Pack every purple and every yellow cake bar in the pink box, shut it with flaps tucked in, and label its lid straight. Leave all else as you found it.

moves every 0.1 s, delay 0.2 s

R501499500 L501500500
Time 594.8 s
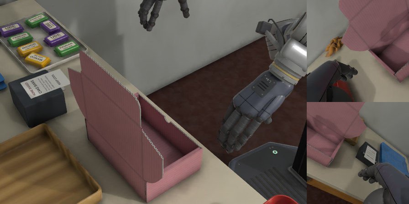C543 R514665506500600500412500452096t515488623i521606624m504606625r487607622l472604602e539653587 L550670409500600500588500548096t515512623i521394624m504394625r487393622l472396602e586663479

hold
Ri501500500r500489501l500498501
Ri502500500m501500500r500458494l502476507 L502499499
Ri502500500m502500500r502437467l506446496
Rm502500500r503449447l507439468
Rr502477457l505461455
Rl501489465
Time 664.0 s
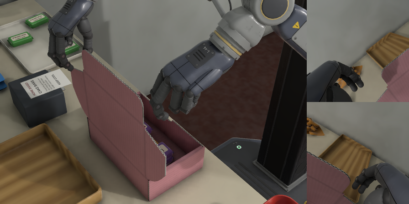C543 R461656450510598485420499441030t515525625i524569625m506570625r490540566l479539559e487645541 L513643391485599505585511551030t515475624i524431625m506430625r490460566l479461560e607640388

L508509493506495498500e509496498
L505504497503498499500
L503501500501499499500
hold
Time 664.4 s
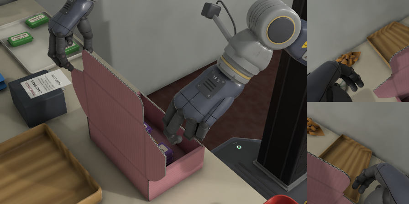C543 R461656450510598485420499441030t515525625i524569625m506570625r490540566l479539559e487645541 L517648387488598515580500560030t515475624i524431625m506430625r490460566l479461560e612639387

L500499501
hold
hold
hold
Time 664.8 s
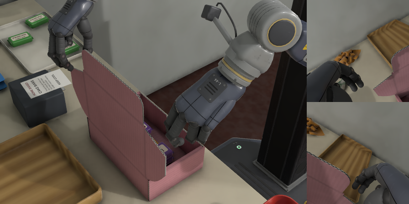C543 R461656450510598485420499441030t515525625i524569625m506570625r490540566l479539559e487645541 L517648387489598515580500560030t515475624i524431625m506430625r490460566l479461560e612638387

L500498502
hold
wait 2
R500507501500500499500 L493505505
R500515502t500505499i500497500m500496500 L482511510
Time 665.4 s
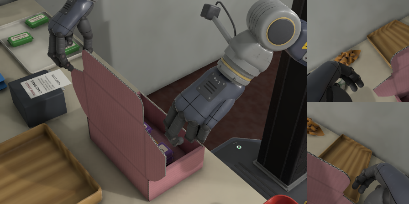C543 R461656450510598485420499441030t515525625i524569625m506570625r490540566l479539559e487645541 L517648387489598515580500560030t515475624i524431625m506430625r490460566l479461560e611638387

R500520502500500499500i500496500m500495500 L471518516
R500520502t500504500 L465523519t500495500i500504500m500504500
R500518502t500501500i500501500m501500500 L475528515i500505500e484510506
R501514501t500506499i499498500m500498499r500500499l500500499 L488530508499500501500t500496500m500504500e497512504
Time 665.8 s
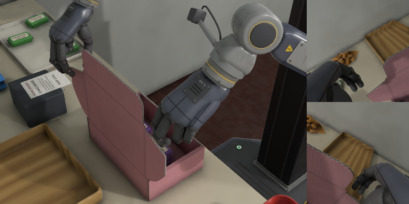C543 R461663450511598485420500441022t515529624i524566625m506566625r490540566l479539559e489650543 L508654392489598516580500560029t515475624i524431625m506430625r490460566l479461560e602641390

R502507500t500501500i499500500m500499500r500500501l500499500 L498526503t500496499i500501500m500501500e502515504
Rt501506498i499496499m500496499r500500499l500500499 L501519501t500492498i500503499m500503499r500500498l500500498e503513503
R501500501t500497501i500499501m500500501r500500501l500500501 L502510500t500499500i500501500m500501500r499500500l501500500
Rt500502500i500499500m500499500r500500499l501500500 Lt500497499i500503499m500502499r500500499l500500499
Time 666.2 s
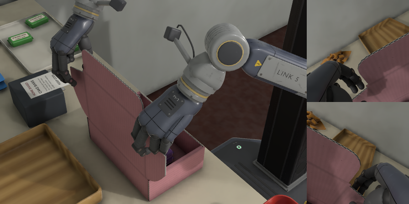C543 R461668450511598485420500441017t515532624i523565625m506564625r490540566l479539559e489653544 L502667395488598515580500560017t515468624i524436625m506435625r490460566l479461559e602646391

Rt500507499i500497500m500497499r500500497l500500498 Lt500505501i500499501m500500501r500500501l500500501
Rt500502500i501496500m500496500r500500501l500500501 Lt500499501i500503501m500503501
Rt500502501m500496501r500500501l500500501 Li500503501m501503501
Ri500496500m500497501 Lt500496500i500506500m500505500
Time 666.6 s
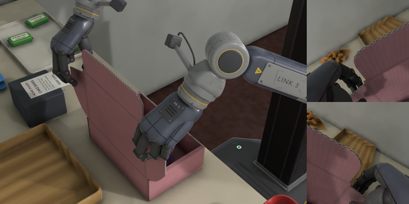C543 R461668450511598485420500441009t515537623i523562625m506561624r490540564l479539558e489653544 L502668395488598515580500560017t515469624i524437626m506436625r490460566l478461559e603647391

Rt500502501i500495500m500495500 Lt500495500i500507500m500506500
Rt500504500i500495500m500495500 Lt500495500i500507500m500506500
Rt500505500i500495500m500495500 Lt500496500i500507500m500505500
Rt500505500i500495500m500495500 Lt500495500i500504499m500506500
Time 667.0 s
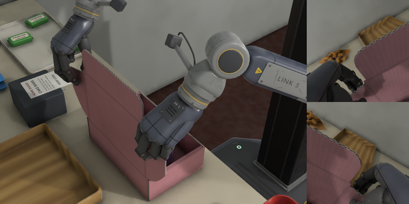C543 R461668450511598485420500441004t515537625i524557625m506556625r490540566l479539560e489653544 L502668395488598515580500560004t515463625i524445626m506443626r490460566l478461560e603647391

Rt500501499i500497500m500499499 Lt500495500i500502499
Rt501508497i499498499m500497498r500500499l500500499 Lt500494498i499506498m500502498r500500499
Rt501514494i498496497m499494496r500500497l500500497 Lt501487495i498509497m500504496r500500497l500500497
Rt502518493i498494497m499492496l501500497 L500500501500499500500t502482492i497511496m499507495l501500497
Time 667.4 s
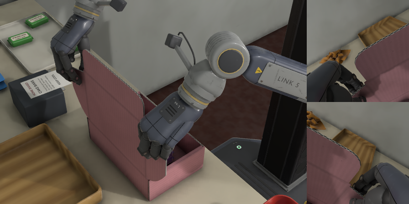C543 R461668450511598485420500441001t515538625i524553626m506554626r490540566l479539560e489653544 L502668395488598515580501560000t515462625i525447626m506447626r490460566l478461560e603646391

R502499502500504500500r500500497 L501500502500495500500r500500497
R503499502500509500500i499493497r500500497l501501498 L503499503500491500500i496511496m499508497r500500497l501499498
R504499502499512500500l501500498 L504499503500489500500l501499498
R504499503500512500500r500500497l500500498 L503499503500488500500r500500497l500500498
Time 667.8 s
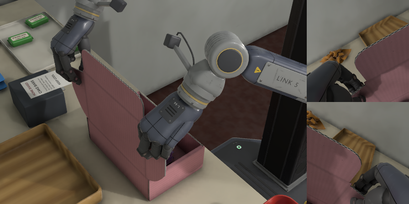C543 R461668451510598484416500446000t515540624i523553625m506554625r490540562l479539556e490653543 L503668395487598514576500566000t515460624i524448626m506447625r490460562l479460556e602647391

R504499503500513500500i498494498r500500497l500500498 L503499503500487500500t503482493m500508496r500500497l500500498
R504498502500514500500e499496493 L503499504500486500500
R505499502500514499500m499490495r500501498l500501498e499495492 L503500504500486500500r500499497l500499498
R505499502500514499500 L503500505500486500500
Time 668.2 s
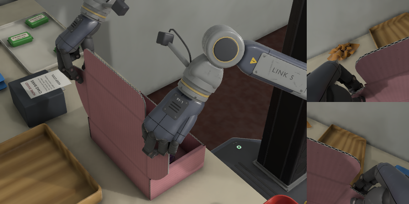C543 R462668451507598482408500461000t515540624i523552625m506554625r490540559l479540554e490653541 L504668396485598512563500577000t514461624i523449626m506447625r490460559l479460554e599646392

R505499501500515499500 L503500505501485499500
R505499500501516498500i499496498r499501499l500501499 L502499506503485498500i499508497m499510495r499499499l500499498
R505499500501516496500 L501500506504485498500e484494504
R506499500500515495500 L501500506505484499500
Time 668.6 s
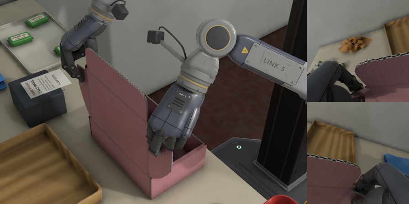C543 R464668452504598481401502486000t513540624i523551624m505556626r490541557l478541552e490652536 L505668397484598509542498591000t513461624i523450625m507445626r490459557l478459552e594646394

R507499499500515494500t506515495i500497499m500487494r500501499 L501499507506484499500t506482493i498506497m498512494r500498499
R507499498500516493500 L500500507506485499500
R507499497499516493500 L499500507507485499500
R507500497499515493500e502495485 L499500507508485499500t509483493i498505498
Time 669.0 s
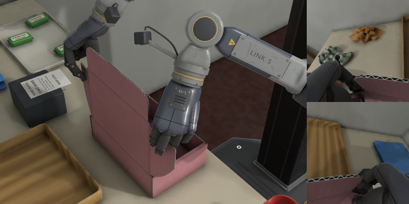C543 R465668452508598480401510510000t512541624i523552624m506557626r490542556l478541551e490651530 L505668399483598512519491598000t512460624i524452625m507444626r490457556l478458551e589644396

R507500497498515493500 L499500508508485500500
R507500497498515493500 L498500509507485501500
R506500497498515493500t506515494i498494497r500501499 L498500508507485501500
R506500497497514493500 L498500507507485501500t508483494i496508497m498513494e490497505
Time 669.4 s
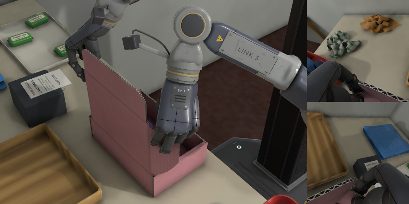C543 R467668452511596476406518530000t514541624i524554625m506555626r490542556l478541551e491650525 L506668400481597517498482598000t513460624i525450625m507444626r490457556l478458550e584645399

R506500497497514494500 L498500507507486501500e491493503
R506501498497514496500e499493495 L499500507505486502500e495492501
R509502500495513499500e496493504 L502501509502487505500t509482493m500511495e501496498
R513503503492512502500e497501510 L505503512500488508500e505505498
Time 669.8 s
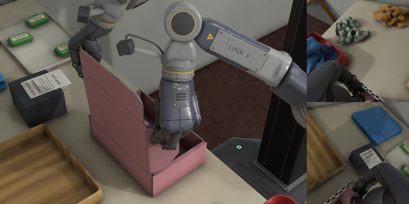C543 R468668451513594470417527549000t515540624i523555625m506554625r490543556l478541551e492649521 L505668402475595521476473593000t513461624i523449626m505446625r490457556l478458550e581642400

R516504505490511504500e499508512 L508504514498488511500e507514500
R517506506490510506500e501512512 L509506515496489512500e508517501
R517508506490508508500t502516494m499490495e503516513 L509508514494492512500
R517509507490505509500 L510510513493495512500
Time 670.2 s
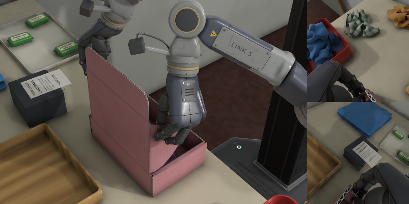C543 R472668453500591458426529561000t516540624i523555625m506554625r490543556l478541551e491651526 L508668406460591512462472588000t515461624i523448626m506446625r490457556l478458550e584647399

R516511507489502510500 L510512513493498512500
R515513507489500511500 L511513512492500513500
R515515507490499511500 L510515511492501513500
R515516507490498511500 L510516511492501512500
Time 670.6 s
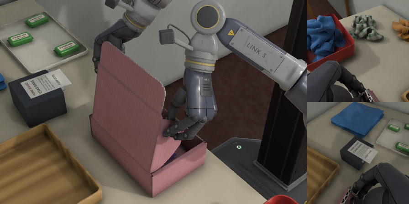C543 R477671456481582445427526563000t516540624i523555625m505554625r490543556l478541551e494660534 L512671410443582498460475588000t515461624i524448626m506447625r490457556l478458550e591655399

R514517506490498511500e510519524 L509517510491501512500e520516502
R512517505490498511500e511518523 L508518509491501512500
R512518505491498511500e517524522 L508519509492501512500t505481493i498510496m500508496e522522508
R511518505491499510500t500516494i499493498e524528522 L507518509492501512500e523527513
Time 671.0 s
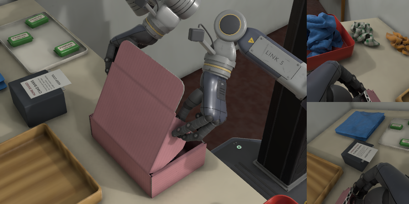C543 R482676460466566433422519559000t517540624i523554625m505554625r490543556l478541551e498668543 L517676414427567485465482592000t518461625i524448626m506447625r490457556l478458550e600662399

R510517504491499510500e527527522 L506516508492501511500e523526515
R508516503492498509500e528525522 L506515507493501509500e523524515
R507515502493498508500e527522519 L505514506494502508500e522522515
R506513501494499507500e524517516 L503512505495502507500t501481493i496512496e520518515
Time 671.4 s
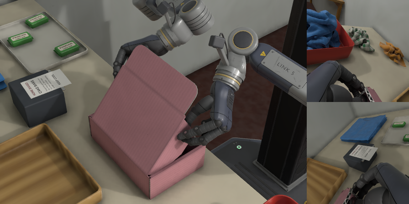C543 R486682462456551426419513557000t516540624i523554625m505554625r490543556l478541551e509679553 L520682416417551478467487594000t518461624i525447626m507447625r490457556l478458550e609673405

R505509499e516510509 L501508504497501504500e512511510
hold
R502503497500498500500 L499502502500502500500
Rt500515494 L499502501
